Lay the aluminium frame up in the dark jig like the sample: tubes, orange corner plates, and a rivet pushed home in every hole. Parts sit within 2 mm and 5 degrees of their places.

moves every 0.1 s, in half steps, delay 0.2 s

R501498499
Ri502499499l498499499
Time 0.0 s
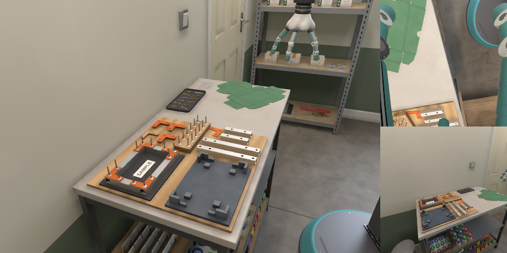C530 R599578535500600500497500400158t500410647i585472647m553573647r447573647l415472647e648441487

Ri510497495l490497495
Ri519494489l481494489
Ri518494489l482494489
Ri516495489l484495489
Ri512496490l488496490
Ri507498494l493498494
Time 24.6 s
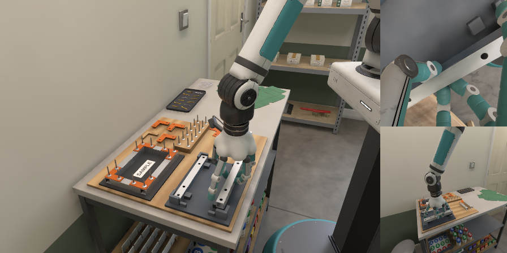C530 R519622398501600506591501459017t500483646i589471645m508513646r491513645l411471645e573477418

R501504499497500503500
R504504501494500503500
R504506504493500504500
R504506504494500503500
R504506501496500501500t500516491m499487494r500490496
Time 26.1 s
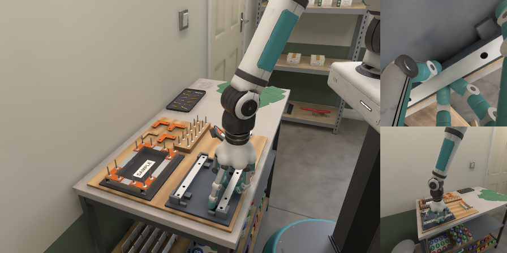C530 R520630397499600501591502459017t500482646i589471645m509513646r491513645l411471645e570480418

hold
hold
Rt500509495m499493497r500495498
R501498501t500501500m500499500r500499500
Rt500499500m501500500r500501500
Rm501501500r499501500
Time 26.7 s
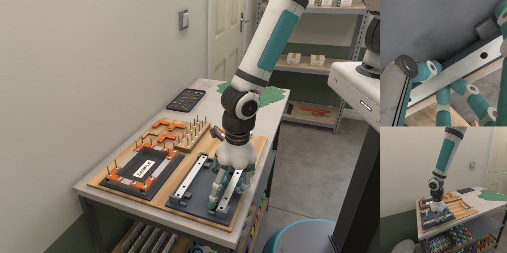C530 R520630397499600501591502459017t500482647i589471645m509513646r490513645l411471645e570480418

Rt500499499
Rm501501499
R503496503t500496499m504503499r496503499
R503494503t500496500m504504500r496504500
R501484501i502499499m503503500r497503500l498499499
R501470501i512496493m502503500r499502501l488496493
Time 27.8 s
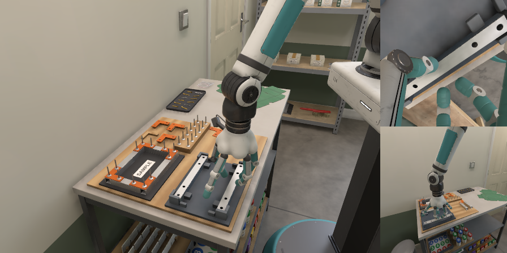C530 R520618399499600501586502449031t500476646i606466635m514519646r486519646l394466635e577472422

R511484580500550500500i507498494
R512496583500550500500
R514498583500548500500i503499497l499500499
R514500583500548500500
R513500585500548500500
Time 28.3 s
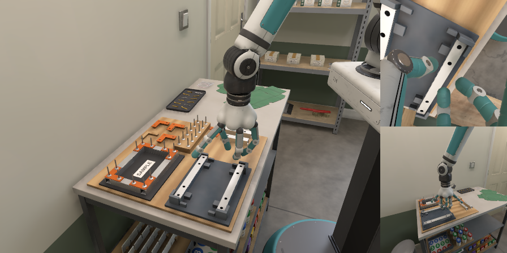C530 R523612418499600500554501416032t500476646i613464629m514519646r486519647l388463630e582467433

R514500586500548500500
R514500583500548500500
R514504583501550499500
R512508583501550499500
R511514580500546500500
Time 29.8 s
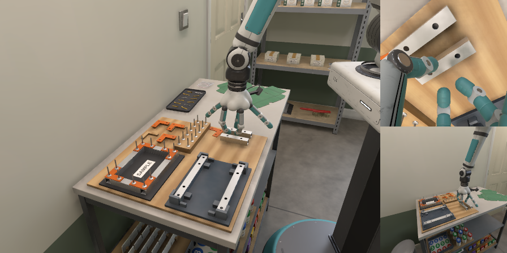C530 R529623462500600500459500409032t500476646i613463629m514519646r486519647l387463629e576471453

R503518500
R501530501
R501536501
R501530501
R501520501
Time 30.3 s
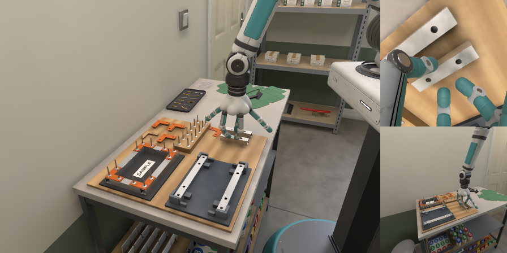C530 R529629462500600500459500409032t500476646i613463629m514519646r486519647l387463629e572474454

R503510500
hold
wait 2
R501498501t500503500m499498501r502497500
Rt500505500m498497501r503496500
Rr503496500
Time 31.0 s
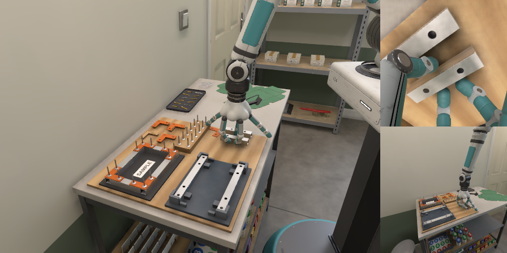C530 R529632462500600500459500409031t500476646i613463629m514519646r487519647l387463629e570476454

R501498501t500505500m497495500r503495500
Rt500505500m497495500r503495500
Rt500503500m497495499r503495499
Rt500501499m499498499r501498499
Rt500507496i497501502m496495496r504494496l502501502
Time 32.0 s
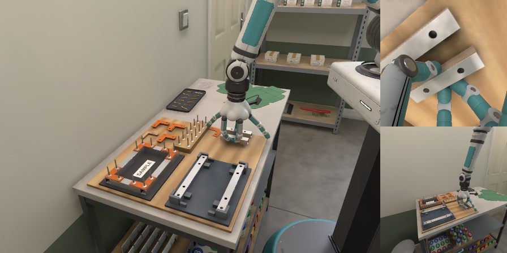C530 R529632462500600500459500409016t500482646i607465634m508513646r492513646l393465634e570476454

R498456493i494502504m496490494l506502504
R494448477503500500500i494502504l506502504
R486450456506500500500i493502504m497489494l507502504
R476464433507500501500i493502504m497490495r504488493l507502504
R467482413510498501500t500515491i493502504l507502504
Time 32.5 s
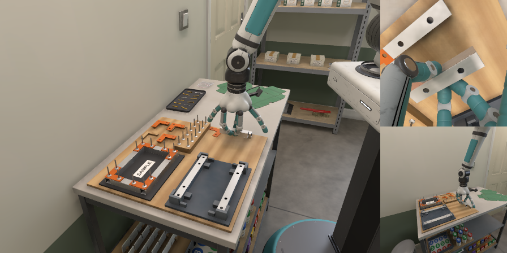C530 R527621457500600502459502409016t500482646i598468640m508513645r492513646l401468640e577469449

R463496403510498501500i493502504m497490495l506502503
R464502402510500501500l505502503
R469504411509500503500
R475508426509500503500m498489495r503487494
R482512447
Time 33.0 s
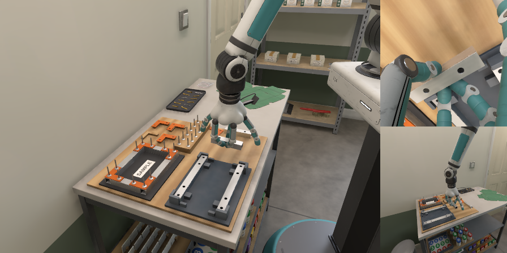C530 R517619432499599512460511409016t500482646i590471645m508513646r492513646l410471645e574472433

R489516468501500501500
R494512486
hold
hold
R503498503m499489495r502486493
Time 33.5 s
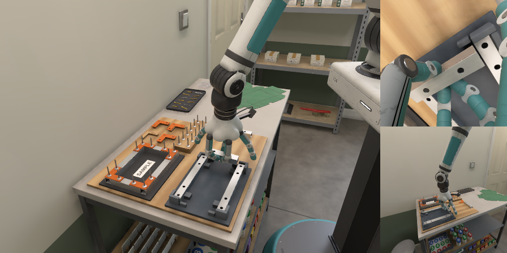C530 R514623423498599515459513410016t500482646i589471645m509513646r492513646l411471645e571476428

hold
R501502501
R501506501503500500500
R501508501504500499500
R503508500
R503506500
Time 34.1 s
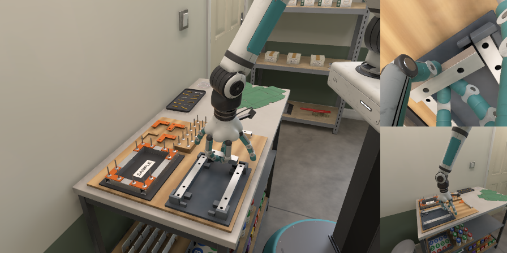C530 R514624423498599516460514410016t500482646i589471645m509513646r491513646l411471645e570477427

R503504500500500500500
R503502500500500497500t500516491m500488495r501486493
R501504501497500492500
R499506504494502489500
R499508504494502492500
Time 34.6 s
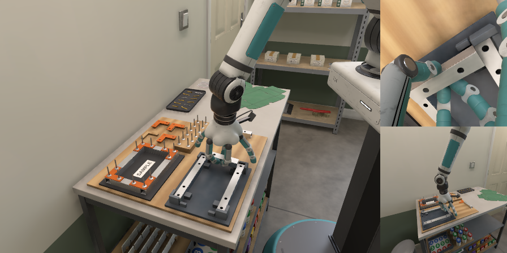C530 R514626423501599517460515410016t500482646i589471645m509513646r491512646l411471645e568479427

R500506503
R501502501
R503502500496500501500m501489496
R501504501490500504500
R503504506486500506500
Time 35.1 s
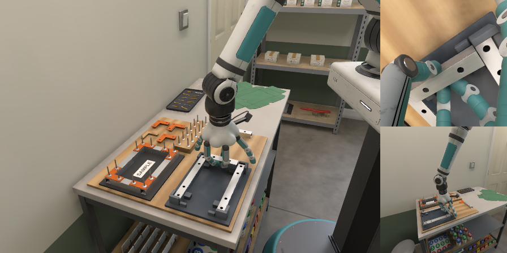C530 R514628423505599513460514410016t500482646i589471645m509512646r491512646l411471645e566481428

R503506506486500506500
R503506506489500506500r500486493
R504508504
R503506503
R501502501499500501500
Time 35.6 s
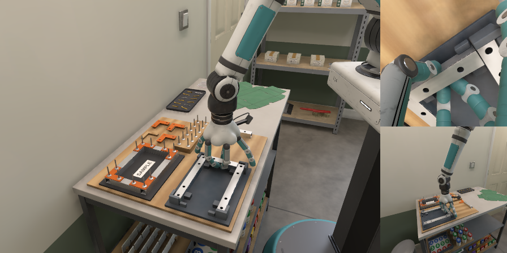C530 R514630423501600503459503409016t500482646i589471645m509512646r491512646l411471645e566480431

hold
Rt500517490m502489496r499486494
hold
Rt500511494m500494497r502492496
Rt500503499m500498499r500498499
R501498501t500499500m500501500r500501500
Rm501500500r499500500
Rt500499500m501500500r499500500
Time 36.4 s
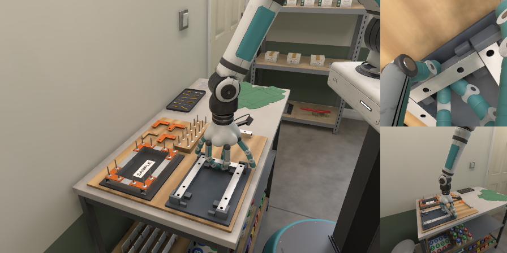C530 R514630423500600502459502409019t500480647i589471645m509514646r491514646l411471645e566480431

Rm502501500r499500500
Rt500497500m503503500r497503500
Rt500495499i510497495m505506500r494506499l490497495
R503492503t500495499i513496492m504505500r495506500l485495491
R503478503t500498500i516495489r497504501l486495491
R501462501t500501501i514495490l489496492
R501440504t500501500i511496491l490496492
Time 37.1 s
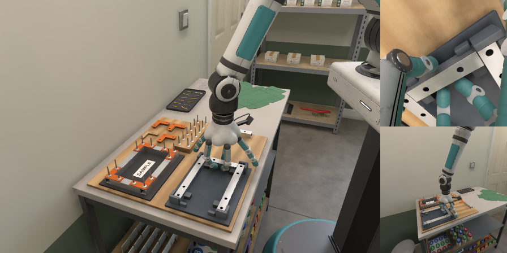C530 R514628424500600502459502409032t500475646i600467639m514519646r486519646l399467639e567479432

R509432517t500501500i507498494l492497493
R522448552i504499496
R534474583499500499500l497499497
R539490598
R540498600
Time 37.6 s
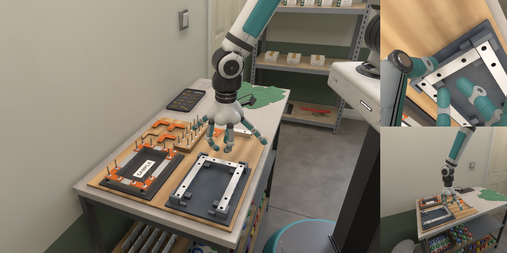C530 R518616434500600501459501409032t500476647i612464630m514519646r486520647l388464630e577470438

R542500598500500500500
R542502598
R540506597500500500500
R537510591
R531518574500500500500
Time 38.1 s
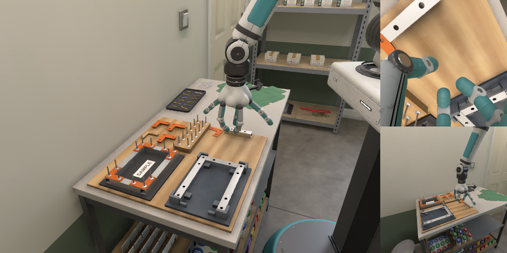C530 R529616460500600500459500409032t500476647i612463629m514519646r486520647l387463629e581467451

R522524555
R515526534
R507522515
R504512504
hold
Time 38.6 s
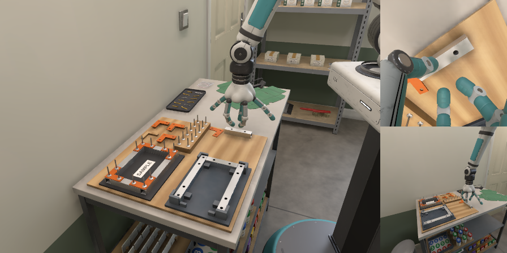C530 R534622473500600500459500409032t500476647i612463629m514519646r486520647l387463629e579470459

hold
hold
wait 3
R501498499
hold
hold
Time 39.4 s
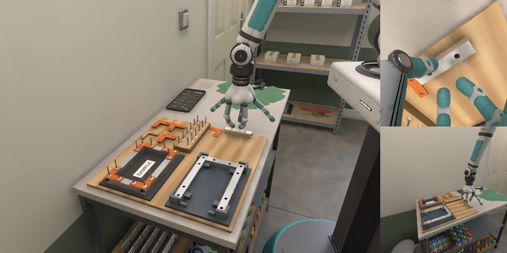C530 R534623473500600500459500409032t500476647i612463629m514519646r486520647l387463629e579470459

R501508501
R503518503
R503530503
R501536501
R501530501
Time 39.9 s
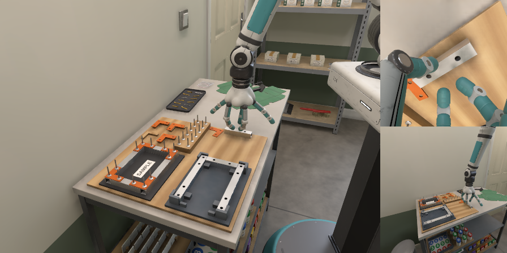C530 R534627473501600500459500409032t500476647i612463629m514519646r486520647l387463629e576472460

R503520500
R503510500
hold
hold
Rt500502500r502498500
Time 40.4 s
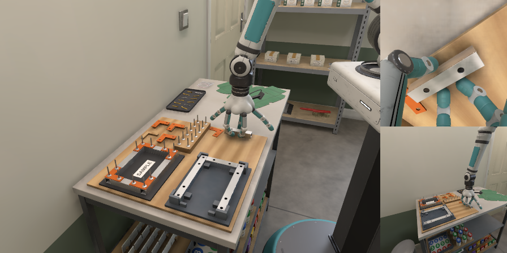C530 R534632473500600500459500409032t500476647i612463629m514519646r486520647l387463629e572476461

Rt500505500m498497501r504495500
Rt500505500
Rt500505500m497497500r504495499
Rt500505500m496495500r504495500
Rt500503500r502497500
Rt500500499m497495499r500499499
Rt500505497i500500501m498497498r502495497
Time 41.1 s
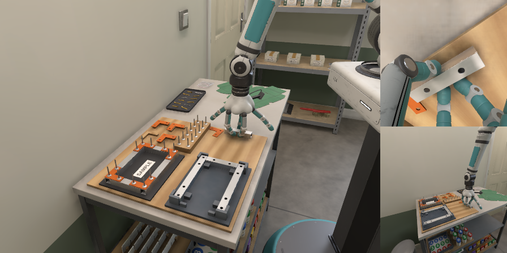C530 R534632473500600500459500409021t500482647i612463629m511516647r490515648l387463629e572476461

R501500501t500511494i498501502m496494495r506491494l504502504
Rt500517491i495502505m494491493r508488492l506502505
Rt500517491i494502505m494489493r508487492l506502505
R503490500i494502505m495490494l506502505
R501478499i494502505r506487493l506502505
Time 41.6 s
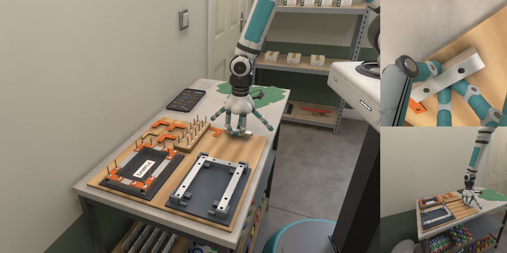C530 R534632474500600500459500409017t500483646i610464632m509514646r492514646l391465633e572476461

R497468489501500501500i494502505l506502505
R492464476i494502504l506502504
R484464456501500501500i494502504l506502504
R476468438503500500500i493502504m496489494r505486492l506502504
R469476423503500500500i493502504r505486493l506502504
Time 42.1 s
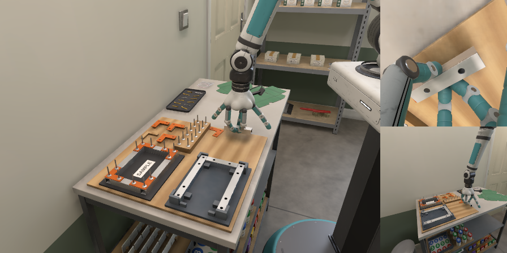C530 R533626471500600501459501409017t500483646i602467638m509514646r492514647l399467639e576472458

R464484413504500501500i493502504
R464490407504500501500i494502503l502501501
R464494405503500500500
R461498405503500500500i496501502m497489495r504486492
R461500407504500501500l501500500
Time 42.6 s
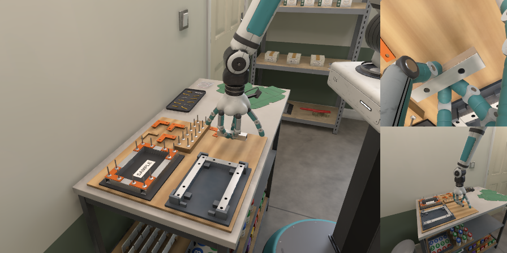C530 R523621447499600505459505409017t500483647i592470644m509514646r492514647l406470644e575471441

R463498409
R463498406501500501500l503501501
R463498406503498503500
R463498406504498501500l503501501
R461498407503500500500
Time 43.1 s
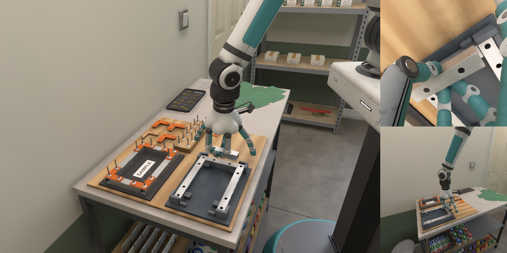C530 R512621421499600509459508409016t500483647i589471645m509514646r492513646l408470644e570476427

R463498409501500501500
R464500410501500501500m498489495r503486493
R466500414504500501500
R470502427
R476504441501500501500
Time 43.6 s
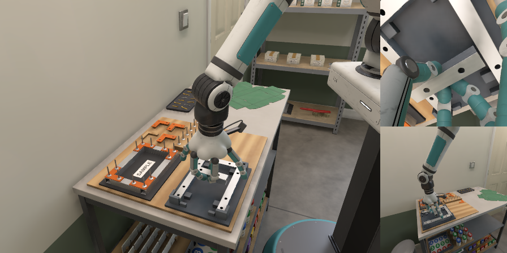C530 R501621395499599513460512409016t500483647i589471645m509513646r492513646l411471645e566486413

R485504461
R491504475
R497502489
Rr502485493
hold
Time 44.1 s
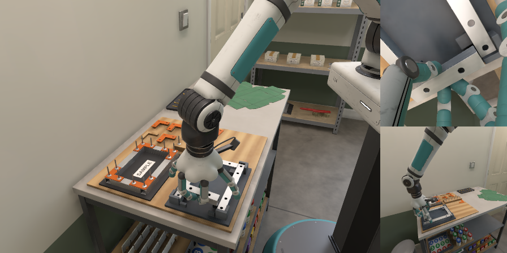C530 R496623382498599515459513410017t500483647i589471645m509513646r492513647l411471645e564492408

hold
hold
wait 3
R501500504503500500500t500517490m499489495
R501504504506498500500
R501508501506496500500
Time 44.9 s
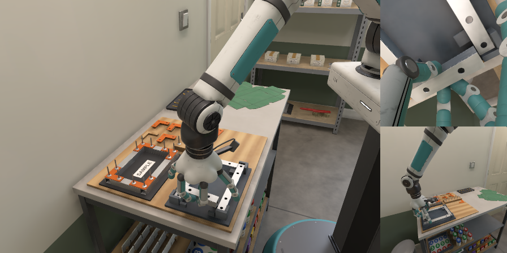C530 R496623382498599516459513410017t500483647i589471645m509513646r491513647l411471645e564492408

R501508501
R503506503500500500500
R504502501
R504502501497502494500
R501504501496502490500
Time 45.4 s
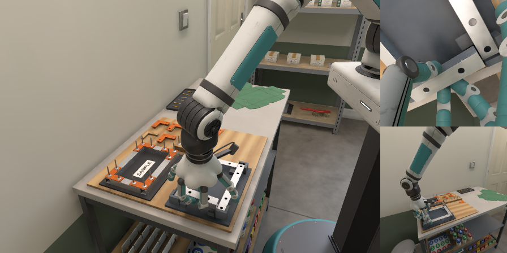C530 R496625382498598518461516409017t500483647i589471645m509513646r491513647l411471645e563494407

R499506504496500490500m500489495r501485493
R500506503496500493500
R501506501
R500502500497500500500
R500500500494500503500
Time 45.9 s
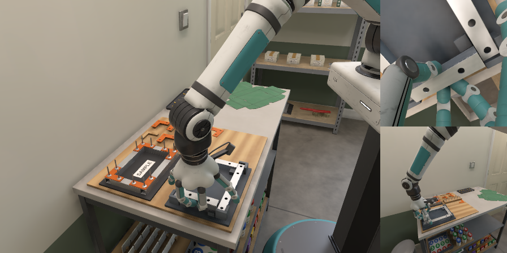C530 R496627382505599515461516409017t500483647i589471645m509513646r491513647l411471645e560497407

R503502503489500506500
R506506506486500506500
R504506507486500506500
R503506506490500504500t499518490m501489496
R503506503494500503500
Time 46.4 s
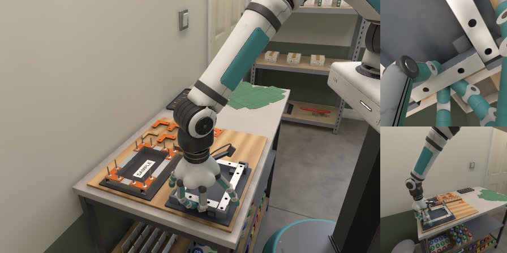C530 R496629383501600505461505408017t500483647i589471645m509513646r491513647l411471645e561494410

R501506501
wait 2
R503498503t499514492m499493497r501489495
Rt500505498m500497499r500496499
Rt500499500m501500500r499500500
Rm501500500r499500500
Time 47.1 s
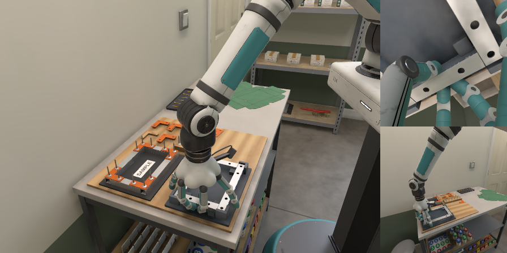C530 R496630383500600503461503408019t500481647i589471645m509514646r491514647l411471645e561494411

R501498501t500499500m501501500r499500500
Rm501501500r499501500
Rt500498499m503502499r498502499
R503494503t500496499m503503500r497504499
R503482503
R501466501t500498500i507498496l493498497
R501444504500508500500t500501500i513496492l485495492
R497428511500518500500t500501500i516495491l484495491
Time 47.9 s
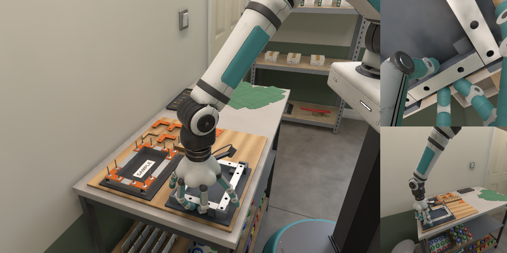C530 R496629383500600503461503408027t500477647i589471645m512517646r488517646l411471645e561493411

R488434536500530500500i515495490l487496491
R476452563499540501500i512496491
R469474581499544501500i505498495l496498496
R466490590500544500500i506498494l496499497
R466498593500544500500i504499496l496498496
